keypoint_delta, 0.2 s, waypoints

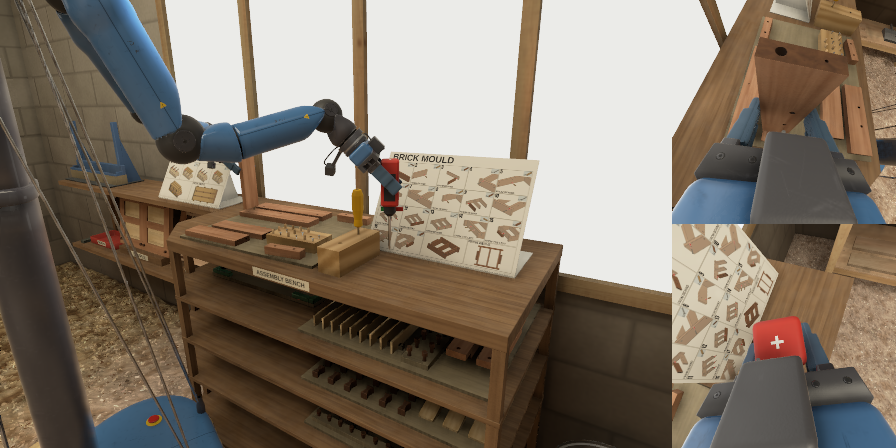R 129 220 991, 69 72 -10, -13 -1 -99, 46. L -346 269 1578, 70 56 -44, -54 0 -84, 64. Base. Camera 455, -1 30 95, 100 3 0

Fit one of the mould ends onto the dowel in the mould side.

R499499500500500491502500510 L499510500506501508495501492 B500500500
